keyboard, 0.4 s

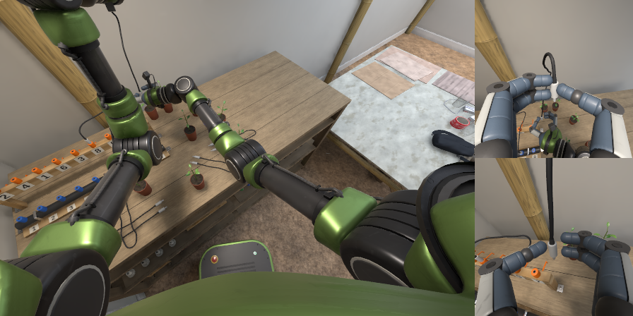R -394 498 600, -78 32 54, 59 11 80, 19, tips 0 -18 130, 12 18 131, -12 17 131. L -320 174 576, -43 34 83, 90 6 44, 5, tips 0 12 128, 12 -10 131, -12 -10 130. Base. Camera 1608, 0 86 51, 100 0 0

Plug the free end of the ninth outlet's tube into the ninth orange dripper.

R> x13 thumb 0 5 0 index 0 -5 0 middle 0 -5 0 L> x5
